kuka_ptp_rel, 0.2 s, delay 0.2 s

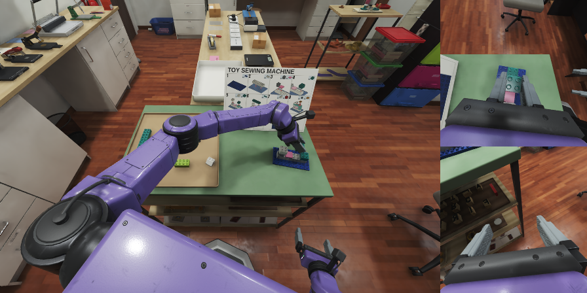R joints 130 135 -14 131 147 -44 -90, 336 -260 719, 82 0 -57, 0 -100 0, 94. L joints 77 6 92 54 93 56 -59, 622 -122 884, 12 -68 -73, -98 -18 0, 31. Torso joints 725. Base. Head 23 54. Camera 118 29 1432, 54 23 -81, 39 -92 0

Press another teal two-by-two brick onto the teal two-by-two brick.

L: PTP_REL {A1 -1.09, A2 -4.69, A3 0.51, A4 -6.96, A5 0.75, A6 0.20, A7 -3.25}
L: GRIP(0.3)
